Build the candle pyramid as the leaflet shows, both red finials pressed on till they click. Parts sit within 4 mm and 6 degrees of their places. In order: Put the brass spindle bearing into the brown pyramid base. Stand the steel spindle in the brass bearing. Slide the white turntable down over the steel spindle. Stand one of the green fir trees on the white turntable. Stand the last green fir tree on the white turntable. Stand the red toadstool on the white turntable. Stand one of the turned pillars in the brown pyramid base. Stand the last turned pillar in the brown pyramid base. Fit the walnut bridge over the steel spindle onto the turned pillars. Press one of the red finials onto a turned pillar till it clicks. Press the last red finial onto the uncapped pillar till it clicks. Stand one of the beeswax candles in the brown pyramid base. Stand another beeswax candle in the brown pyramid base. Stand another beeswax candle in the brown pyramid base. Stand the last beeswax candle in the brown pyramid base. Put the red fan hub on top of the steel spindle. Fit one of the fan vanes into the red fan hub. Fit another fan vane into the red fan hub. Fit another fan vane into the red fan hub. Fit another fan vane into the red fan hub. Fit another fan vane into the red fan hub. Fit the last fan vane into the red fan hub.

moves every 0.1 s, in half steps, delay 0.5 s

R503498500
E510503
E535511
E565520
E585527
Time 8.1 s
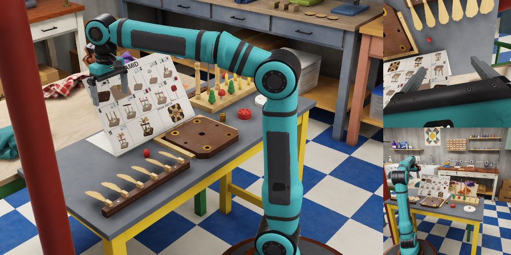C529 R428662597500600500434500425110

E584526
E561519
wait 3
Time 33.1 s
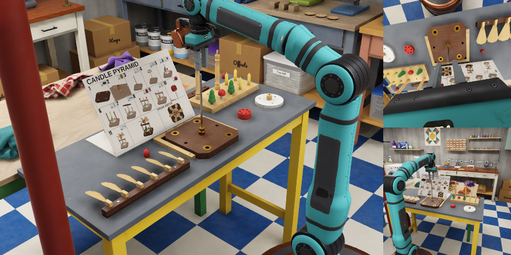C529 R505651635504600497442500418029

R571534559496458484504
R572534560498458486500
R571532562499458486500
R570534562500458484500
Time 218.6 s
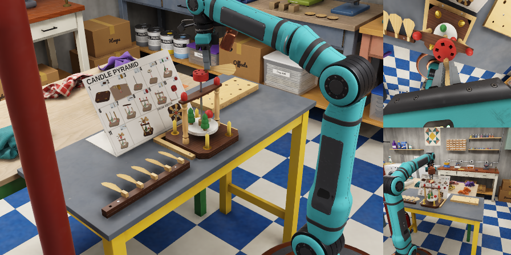C529 R509650632507600499520500598011

R502500500500500500510
R502500500500500500504
R500496498
R500474498
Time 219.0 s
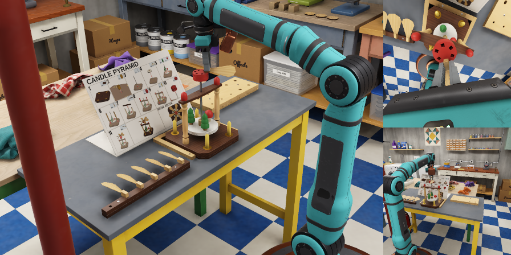C529 R509653633507600499520499598011

R500452498
R500440498500494500500
R500444498500488500500
R497456494500482500500
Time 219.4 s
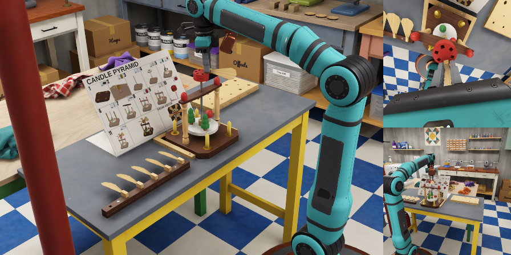C529 R509653633507600499520499598015

R492470489500478500500
R484488474500468500500
R476502460500462500500
R468520447500456500500
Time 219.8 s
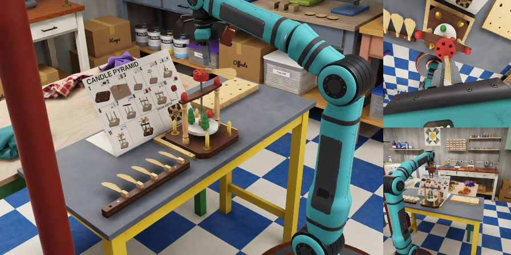C529 R509644633507600500516499599015

R461530441500456500503
R459538438500454500500
R458538438500456502500
R460538437498454501500
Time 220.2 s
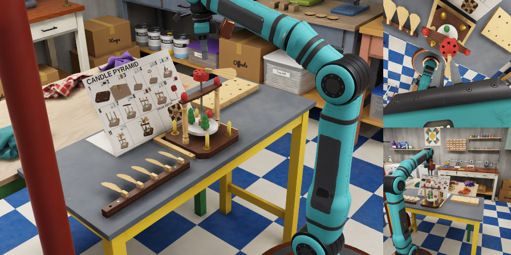C529 R505641628508600501495499600015

R459538437499456502500
R461540437500456500500
R459540438500456500503
R460540437497454501500
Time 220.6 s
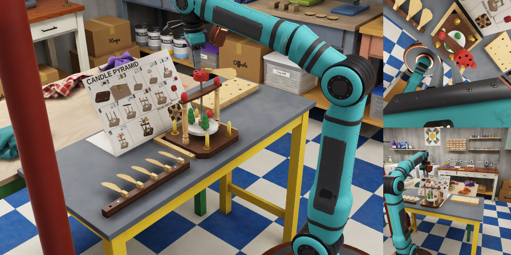C529 R498647618507600503469499595018

R458540437499454502504
R459538436499454502500
R458538436500456500500
R458540438499456501500
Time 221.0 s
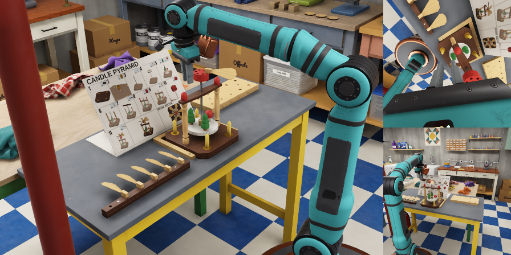C529 R489656605506600505441499581021

R458540439498456501500
R459540438498456501503
R460538437500456500500
R460538437500456500500
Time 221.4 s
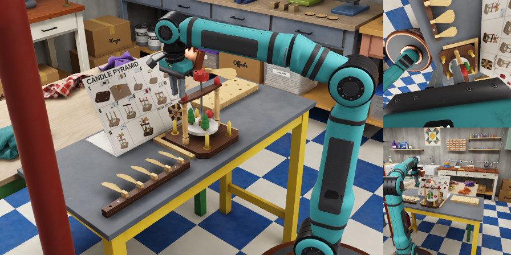C529 R482663595505600506422500563022

R461538438498454501500
R458540438498454501500
R460540438499456502500
R459540438498456502503
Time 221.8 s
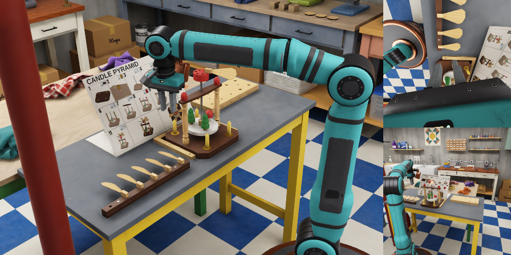C529 R474670584503600507408500538025

R460538438498456502500
R460538437500454500500
R459538438500456500500
R459540437500456500500
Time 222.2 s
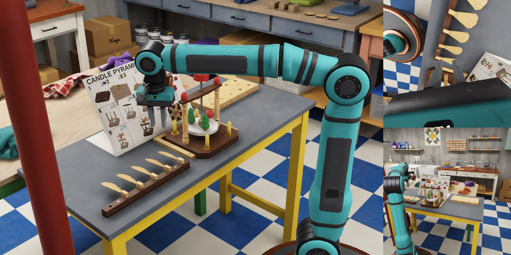C529 R466678572501600508401501510025

R459540437498456502500
R461540438498454501503
R459538440497454501500
R461540440499456502500
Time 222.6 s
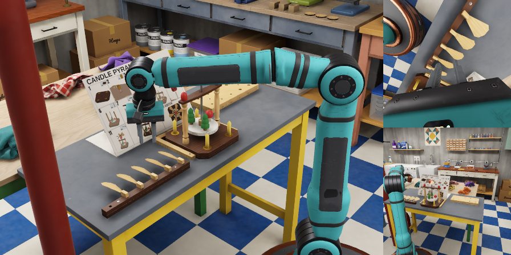C529 R458686561499600508402501481028

R464540443499456502500
R471542452499460502500
R478538465499466502500
R488532477499474502500
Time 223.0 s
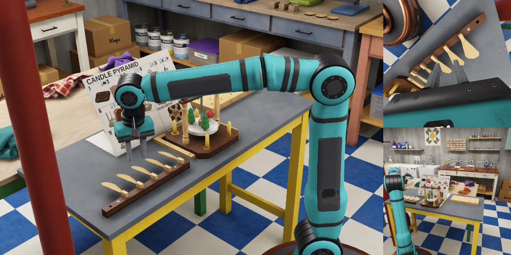C529 R450694549497600506411501454031

R494522489500482500500
R499514496500490500500
R500508497500494500500
hold
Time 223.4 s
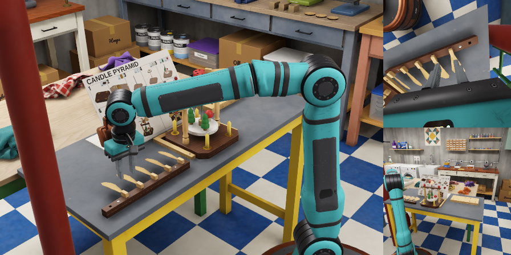C529 R444702540495600505428500431031

hold
hold
hold
hold
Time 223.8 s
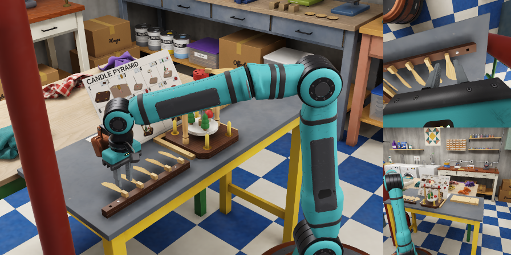C529 R443705539495600505433500426031

R504498502
R506496503
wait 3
R499518501497500500500
R496538501494500497500
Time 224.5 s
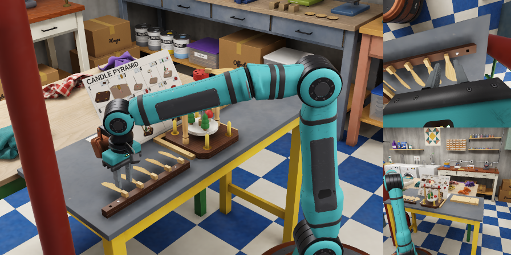C529 R443706539495600505433500426031

R496548504
R497538503
R501526501
R503516500
hold
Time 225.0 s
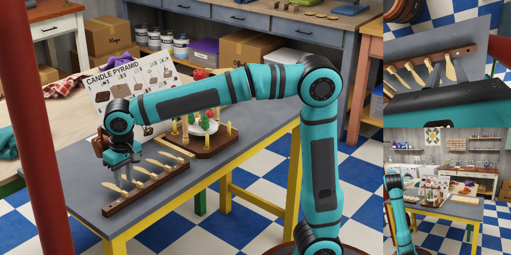C529 R443707539495600504433500426031

hold
hold
R503498500500502500469
hold
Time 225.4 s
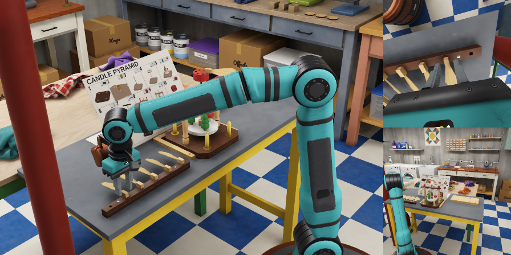C529 R442715539497600503433500426031

hold
hold
R503486500
R503466500
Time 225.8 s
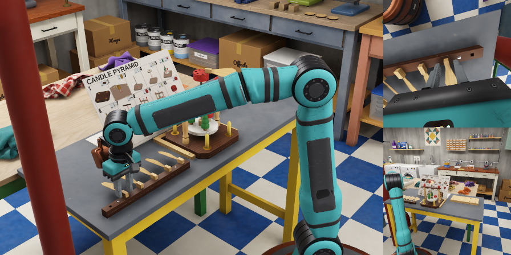C529 R442715539497600503433500426026

R503446500500496500500
R503440500500492500500
R503446503500486500500
R504454505500482500500
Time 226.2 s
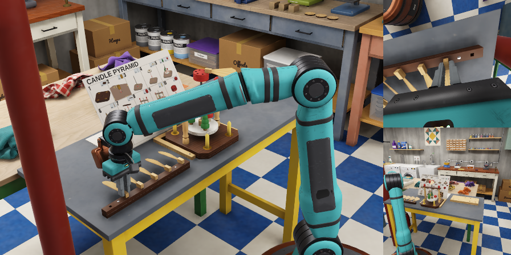C529 R442715539497600502432500426011

R510458512500476500500
R519454524498468501500
R530450538500460503500
R538448547499456503500
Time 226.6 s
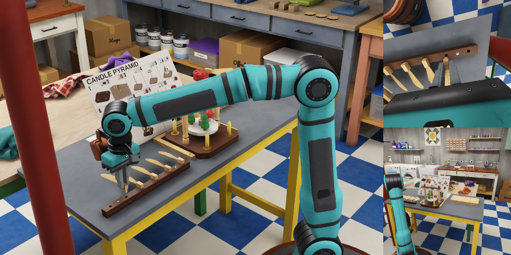C529 R442706539497600502436500423011

R542452555501456502500
R542454558500456500500
R543456558500456500500
R544456558500454500500
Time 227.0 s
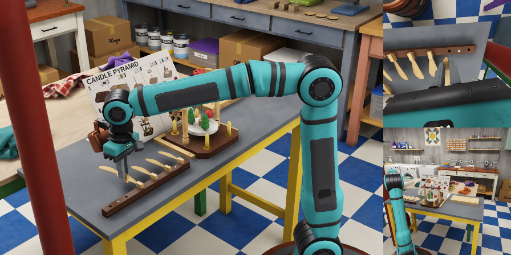C529 R444698543496600501452499413011

R544456558500454502500
R543456558500454502500
R544456559500456502500
R544454558500456500500
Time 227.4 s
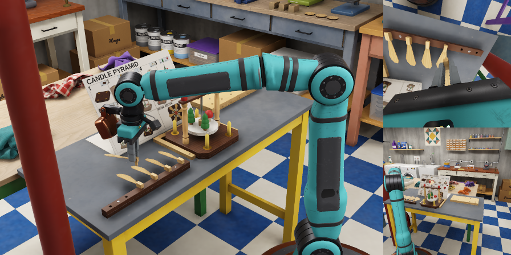C529 R452690554495600499478498402011

R544456558502456500500
R544454559502454500500
R544456559502454500500
R545456559500456500500
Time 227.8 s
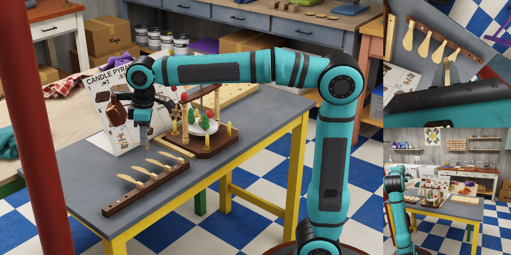C529 R459682564494600498508498400011

R544456558500456500500
R543454558500456500500
R544454557500454500500
R544456557500454500500
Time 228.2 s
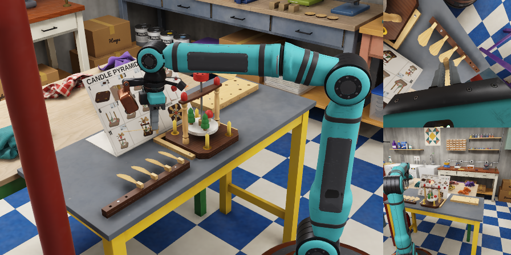C529 R467674575494600496536499407011

R544456557502454501500
R544456559501456501500
R544458558501456499500
R543456558502456499500
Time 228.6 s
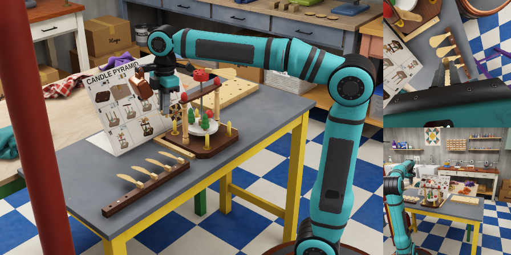C529 R476665587495600494564498423011

R544458557502456499500
R544456557500456500500
R544456558500454500500
R543456560502454499500
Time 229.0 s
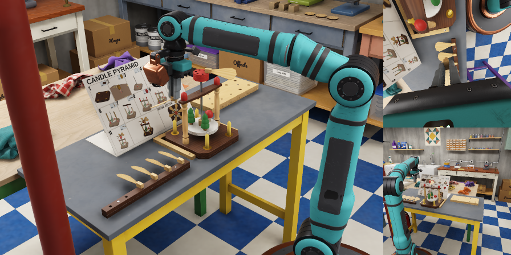C529 R484657598497600493583499445011

R544456559502454499500
R544456559502456499500
R543458557502456500500
R542460556502456500500
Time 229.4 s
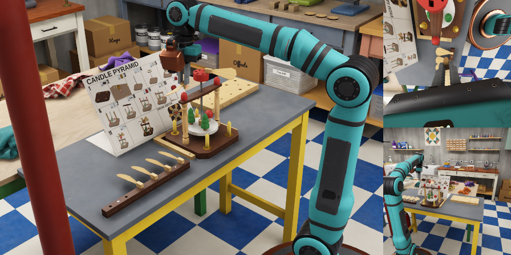C529 R491650609498600492596500471011

R538468550500456498500
R535478545500458498500
R525496533500466498500
R515512517502474500500
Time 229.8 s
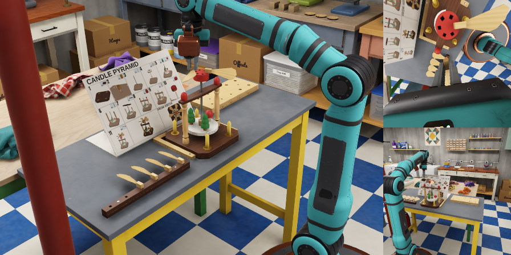C529 R498643618500600493600500496011

R507524504502484500500
R502532499502490501500
R501530498
R501522498
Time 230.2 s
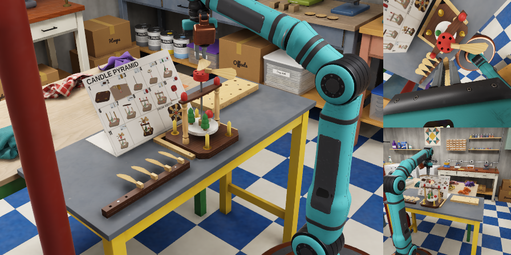C529 R504639627502600493597500522011

R501512498
hold
hold
hold
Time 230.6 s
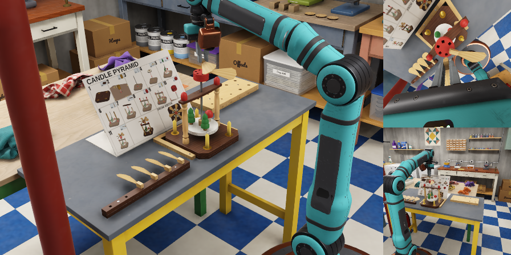C529 R505644628502600494595500530011

hold
R503498499
hold
hold
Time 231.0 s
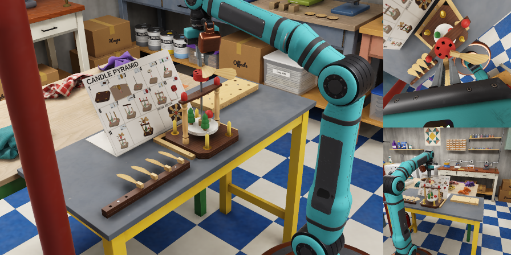C529 R505646628502600494595500530011

hold
hold
R501500498
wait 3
R503504497501498503500
R506510495505496506500
R506514496
R506512496503498503500
R503512499
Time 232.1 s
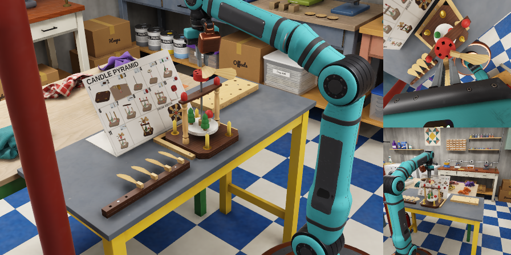C529 R505646628502600494595500530011

R503510499
R501506498
hold
hold
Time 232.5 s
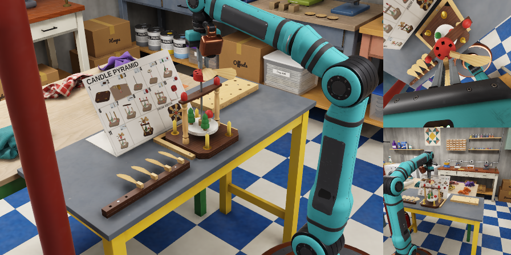C529 R505649627500600496595501532011

R503498499
hold
hold
R500504500501500498500
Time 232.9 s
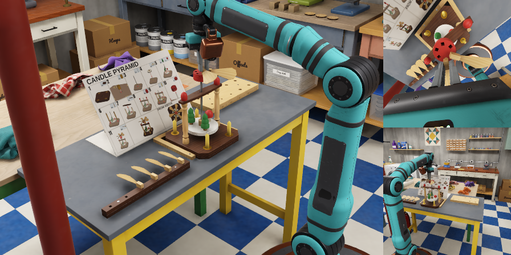C529 R505651627500600496595501532011

R498510499501500496500
R498512499499498496500
R499508497499498496500
hold
R501500498501500498510
R503500499500500500503
R503496499
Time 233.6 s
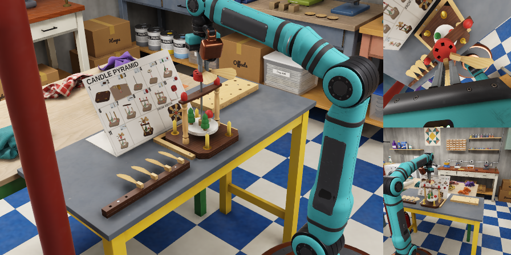C529 R505652627501600496595500532011

R502474501
R500450500500502500500
R500440500500508500500
R501444498500514500500
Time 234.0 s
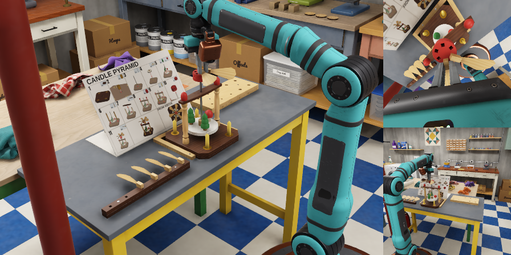C529 R505653627503600496594498533018

R499458496500520500500
R495470490498526501500
R487488478498534501500
R481502465498540502503
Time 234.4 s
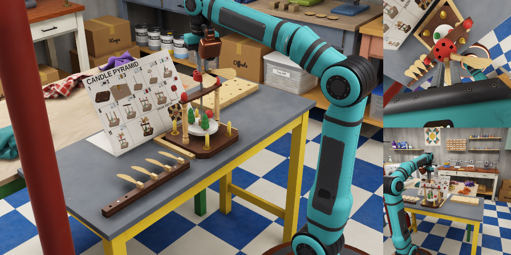C529 R505647627503600496595499532014

R475518455498544502500
R471530449498544502500
R469538447496544502500
R469540446496544502500
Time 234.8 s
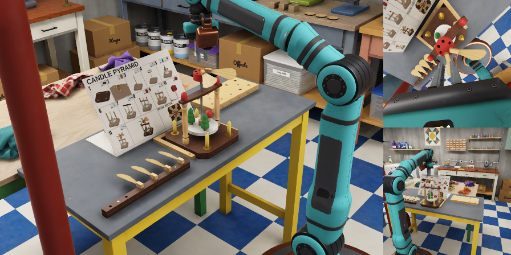C529 R503640626502600494599499516014

R469538445496546502500
R469538445498546502503
R468540444497546503500
R468542446497544503500
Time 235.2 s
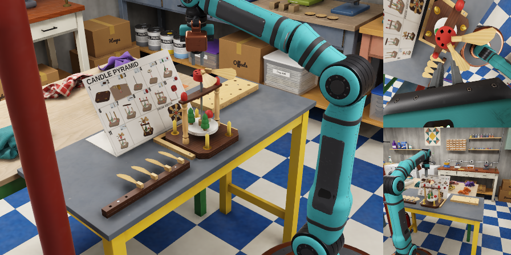C529 R499644619500600493600500491017

R468540447497544503500
R467538447497544504500
R469538446498544504500
R468538446498546504503
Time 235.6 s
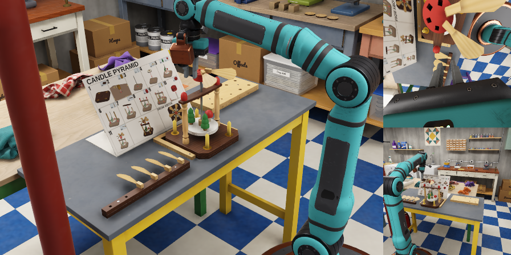C529 R493652609497600492593500463020

R469540445498546504500
R468540447499544504500
R468540448496544505500
R468540449496544505500
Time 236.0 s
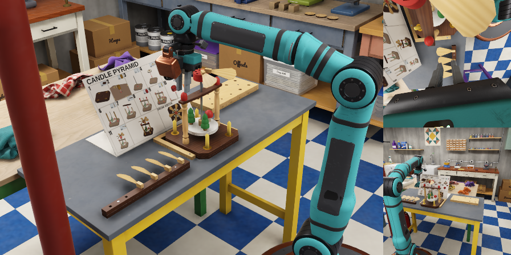C529 R486660599493599492578500438020

R470540447498546503500
R470540447500544504503
R469538448498544504500
R468538448499544504500
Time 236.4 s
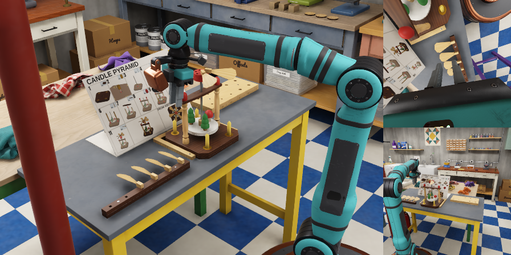C529 R480668589490599494557501418023

R469540449499546504500
R468540448499546504500
R469540449499544504500
R469538448500544504503
